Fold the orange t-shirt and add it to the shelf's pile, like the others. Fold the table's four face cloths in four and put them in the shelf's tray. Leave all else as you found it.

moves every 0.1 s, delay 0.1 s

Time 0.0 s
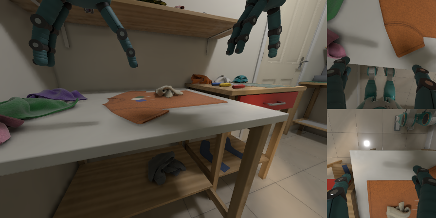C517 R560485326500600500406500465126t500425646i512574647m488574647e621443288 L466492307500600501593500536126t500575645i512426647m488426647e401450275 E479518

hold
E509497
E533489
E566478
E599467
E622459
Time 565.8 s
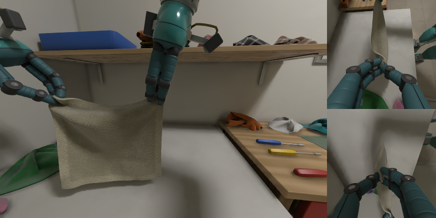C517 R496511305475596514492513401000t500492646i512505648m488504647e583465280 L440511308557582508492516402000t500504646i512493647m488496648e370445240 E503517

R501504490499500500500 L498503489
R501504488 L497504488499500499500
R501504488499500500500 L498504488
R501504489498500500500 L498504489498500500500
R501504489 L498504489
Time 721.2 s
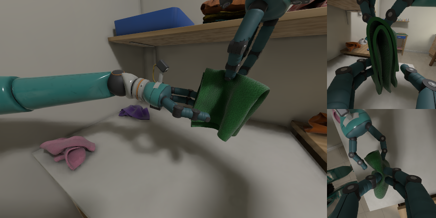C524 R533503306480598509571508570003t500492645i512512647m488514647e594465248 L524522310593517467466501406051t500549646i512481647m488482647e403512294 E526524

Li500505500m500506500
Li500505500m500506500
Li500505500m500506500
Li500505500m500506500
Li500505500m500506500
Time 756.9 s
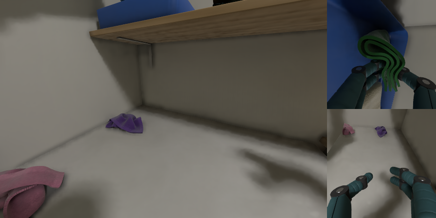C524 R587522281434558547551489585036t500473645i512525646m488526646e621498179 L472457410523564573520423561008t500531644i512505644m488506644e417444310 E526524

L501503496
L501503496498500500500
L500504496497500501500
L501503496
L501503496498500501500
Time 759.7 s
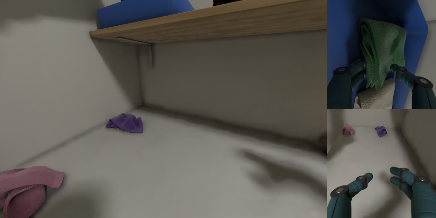C524 R587522281434558547551489585036t500473645i512525646m488526646e621498179 L474462403521574564522432570036t500527645i512474647m488474646e417444310 E526524

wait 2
L500500499
L499499497
L498499496499500500500
L499499495
L499498495498500501500e499494497
L498497495
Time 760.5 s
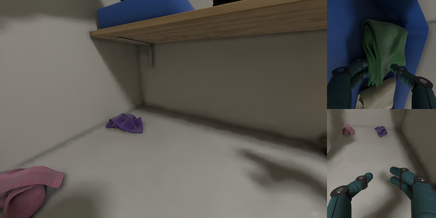C524 R587522281434558547551489585036t500473645i512525646m488526646e621498179 L474462401521574564523433571036t500527645i512474647m488474646e416443309 E526524

L498497495498500500500
L498499495
L499497495499500501500
L499496495499500501500
L500497495
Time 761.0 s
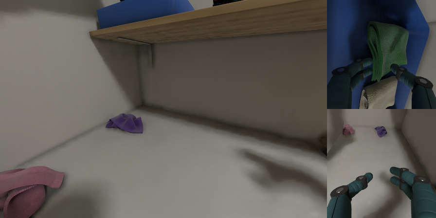C524 R587522281434558547551489585036t500473645i512525646m488526646e621499179 L472460398519576561523436573036t500527645i512474647m488474646e415441309 E526524

L499497496499500500500
L498496496498500500500
L498496496
L499496497
L499496497
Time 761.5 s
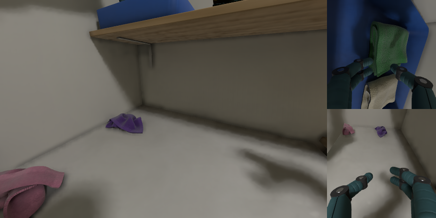C524 R587522281434558547551489585036t500473645i512525646m488526646e621498179 L472458396519578560523437574036t500527645i512474647m488474646e415440308 E526524

L499495497
L499495497
L499495497
L499495497499500501500
L499495497
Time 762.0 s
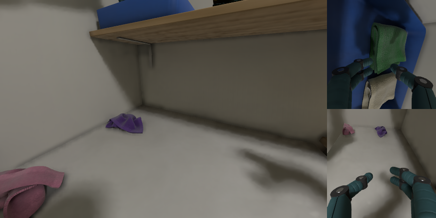C524 R587522281434558547551489585036t500473645i512525646m488526646e621498179 L471456394519578560523437574036t500527645i512474647m488474646e414439307 E526524

L500495498
L499495498
L499495498
L499495499
L500496499
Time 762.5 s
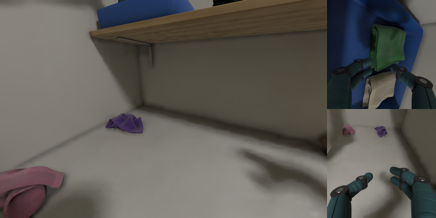C524 R587522281434558547551489585036t500473645i512525646m488526646e621498179 L471453393519578559524438575036t500527645i512474647m488474646e415438307 E526524

hold
hold
hold
L500496500
L500491499
L499486498
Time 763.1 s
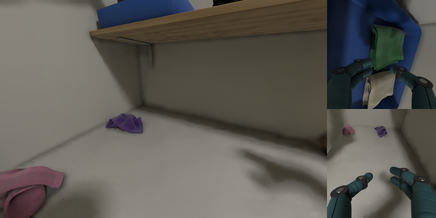C524 R587522281434558547551489585036t500473645i512525646m488526646e621498179 L471451392519578559524438575036t500527645i512474647m488474646e415437307 E526524

L499482498501500499500
L499480497
L499479497501500500500
L499480498501500500500
L499480498
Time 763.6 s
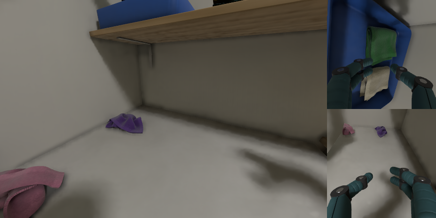C524 R587522281434558547551489585036t500473645i512525646m488526646e621498179 L470441391519577560524437574036t500527645i512474647m488474646e418433306 E526524

L499484498501500500500
L500489498
hold
L500499500
hold
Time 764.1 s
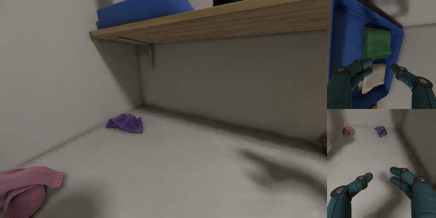C524 R587522281434558547551489585036t500473645i512525646m488526646e621499179 L470435390519577561523436573036t500527645i512474647m488474646e420431305 E526524

hold
B496499500
B485495500
B470490500
B457486500
B451484500
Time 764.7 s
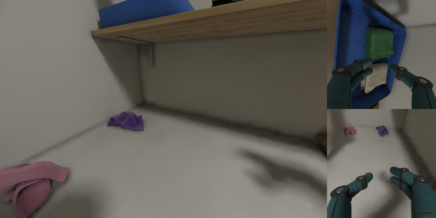C525 R588519272433558547551489585036t500473645i512525646m488526646e622495166 L471432381519577561523436574036t500527645i512474647m488474646e420427292 E526524

B451484500
B459487500
B471491500
B487496500
hold
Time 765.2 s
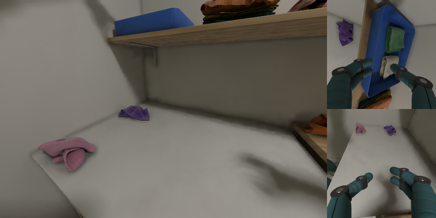C524 R586517279434558548551488585036t500473645i512525646m488526646e620493178 L469429389520577561524436573036t500527645i512474647m488474646e419426306 E526524

hold
hold
hold
hold
hold
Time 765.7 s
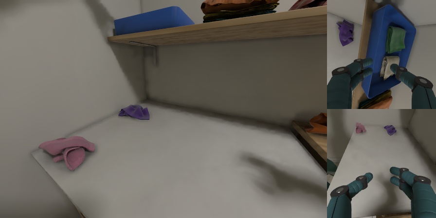C524 R586517281434558548551488585036t500473645i512525646m488526646e620493179 L470429391520577561524436573036t500527645i512474647m488474646e419425306 E526524

hold
hold
hold
L499500492500499499500t500498500i500502500m500502500
L498501485500497497500t500497500
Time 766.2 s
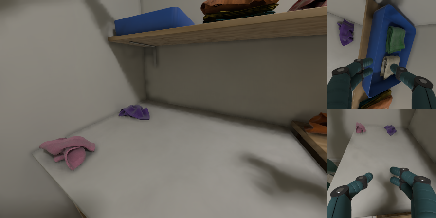C524 R587520280434558547551489585036t500473645i512525646m488526646e622496178 L470432389519577561523436573036t500527645i512474647m488474646e419429304 E526524

L496501477499495496500t500489497i500509498m500508498
L495501471498495495500t500497500i500503500m500502500
L494502467499494493500t500490497i500508498m500508498
L494503466499493493500t500504501i500498501m500498501
L494503468498493493500t500504501i500497501
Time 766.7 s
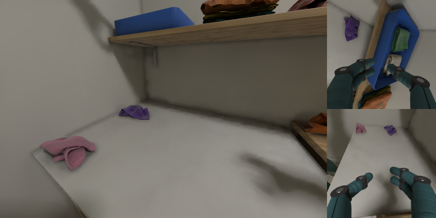C524 R587520280434558547551489585036t500473645i512525646m488526646e622496178 L467433374521575563509435575021t500518644i512481645m488480645e404431299 E526524

L495503473498493493500
L495504479498493493500
L496504484498493493500
L496505488498491492500
L495506491497490491500
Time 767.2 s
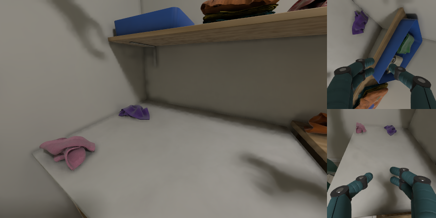C524 R587520280434558547551489585036t500473645i512525646m488526646e622496178 L465435362522574564489437577029t500524645i512477647m488477646e395432295 E526524

L495507492497490491500
L495509492497490491500
L495510492497490491500
L495511493497490491500e488501491
L496513493497490491500
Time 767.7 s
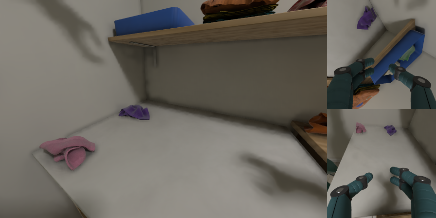C524 R587520280434558547551489585036t500473645i512525646m488526646e622496178 L462440357523573564464445576029t500524645i512477647m488477646e390434291 E526524

L495513493497489491500
L495515494497489491500
L496516495498490491500
L495516495498490491500
L495517495497490491500
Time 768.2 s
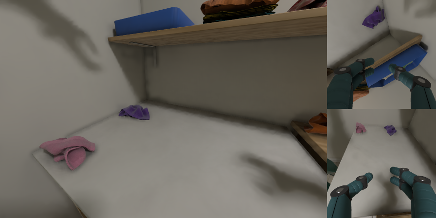C524 R587520280434558547551489585036t500473645i512525646m488526646e622496178 L460448354523572565441457568029t500524645i512477647m488477646e384436287 E526524

L495517496497490491500
L496518497497489491500
L496518497497489491500
L496519497497490491500
L496519498498490491500
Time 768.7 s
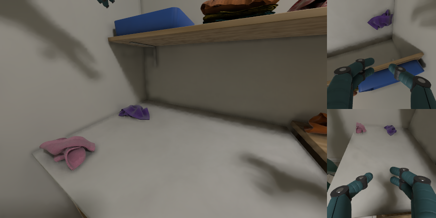C524 R587520280434558547551489585036t500473645i512525646m488526646e622496178 L457458352522572566422473556029t500524645i512477647m488477646e379438283 E526524

L496519498498490491500
L496518498497490491500
L496518499497490491500
L497519499497489491500
L497519500498489491500
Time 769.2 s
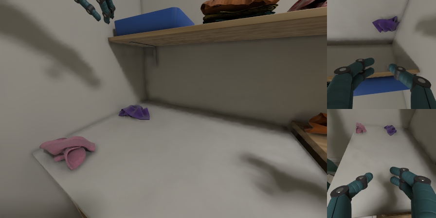C524 R587520280434558547551489585036t500473645i512525646m488526646e622496178 L455468351522571567409490541029t500524645i512477647m488477646e376440279 E526524

L497518500498490491500
L497517500497490491500
L497517501497490491500
L498517501498490490500
L498517501499490490500
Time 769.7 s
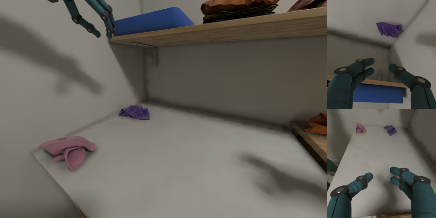C524 R587520280434558547551489585036t500473645i512525646m488526646e622496178 L454478351521571567403508522029t500524645i512477647m488477646e375441278 E526524

L497518502498490491500
L496518502498490491500
L497518502498490491500
L497517502498489491500
L497518502498490490500
